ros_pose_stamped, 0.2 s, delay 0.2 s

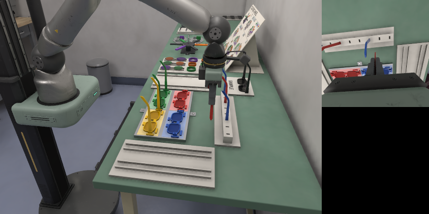R 647 -79 119, 2 0 -100, -1 -100 0, 3. Camera 622 -803 522, -17 84 -51, 98 18 -3
pose: {position: {x: 0.6466, y: -0.0794, z: 0.1190}, orientation: {x: -1.000, y: 0.005, z: -0.010, w: 0.001}}
gripper: {position: 0.0033}

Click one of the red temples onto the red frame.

pose: {position: {x: 0.5852, y: -0.0116, z: 0.1141}, orientation: {x: -1.000, y: 0.010, z: -0.006, w: 0.002}}
gripper: {position: 0.0000}
